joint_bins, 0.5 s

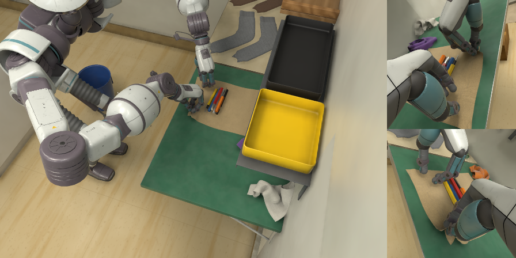R joints 138 44 -111 128 55 -47 58, 635 0 827, 4 4 -100, 74 67 5, 0, tips 18 51 154, 30 61 154, 4 59 153. L joints 124 64 -92 126 77 -51 17, 642 148 839, 1 -1 -100, -65 76 -1, 21, tips 21 -37 153, 30 -79 154, 6 -79 154. Torso joints 286. Base. Camera 931 -805 1918, -19 53 -83, 95 32 -1

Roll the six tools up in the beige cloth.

127 128 128 129 126 128 129 0 128 128 128 128 128 128 128 128 128 127 127 128 127 133 129 117 70 128 134 128 128 121 129 128 121 128 128 128 128 128
